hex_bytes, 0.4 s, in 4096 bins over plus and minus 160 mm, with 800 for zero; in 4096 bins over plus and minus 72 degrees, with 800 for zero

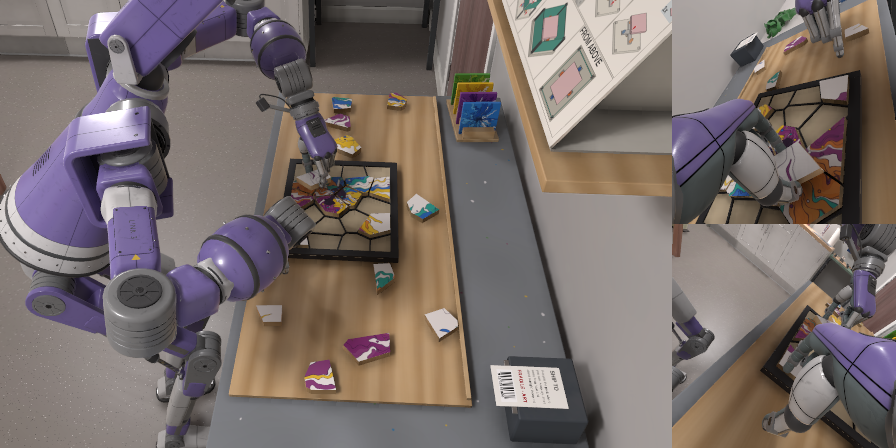R -99 916 871, 0 100 5, -7 -5 100, 38, tips 15 10 125, 15 83 125, 6 44 74, -10 40 66. L -43 914 1109, 0 100 -1, -56 1 83, 24, tips 15 -19 124, 15 -72 125, 6 -45 62, -10 -43 56. Base. Camera 986, 0 69 72, 100 0 0

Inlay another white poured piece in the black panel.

91441181882D7F38479AB800800800800800800800800800800800800A2833E81C802802AB2E71800800800800800800800800800800800800800800800
